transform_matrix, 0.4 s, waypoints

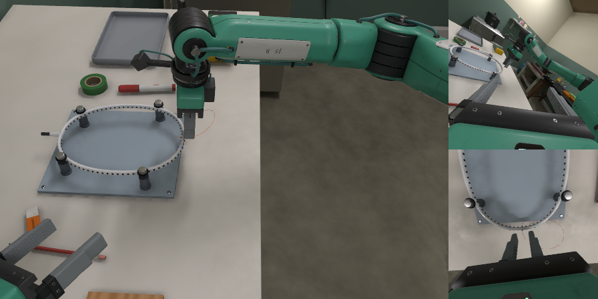R 700 -96 851, 5 4 -100, 69 -72 1, 24. L 585 242 965, 11 -99 -7, -89 -13 44, 110. Camera 219 363 1467, 45 -53 -72, -76 -65 0
right matrix: 0.719 0.693 0.053 0.700 0.692 -0.721 0.042 -0.096 0.067 0.006 -0.998 0.851; gripper: 0.024
left matrix: 0.441 -0.891 0.106 0.585 -0.015 -0.126 -0.992 0.242 0.897 0.436 -0.069 0.965; gripper: 0.110

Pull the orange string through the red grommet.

right matrix: 0.738 0.640 0.213 0.722 0.615 -0.768 0.176 -0.080 0.276 0.001 -0.961 0.851
left matrix: 0.440 -0.891 0.107 0.585 -0.016 -0.126 -0.992 0.242 0.898 0.435 -0.070 0.965
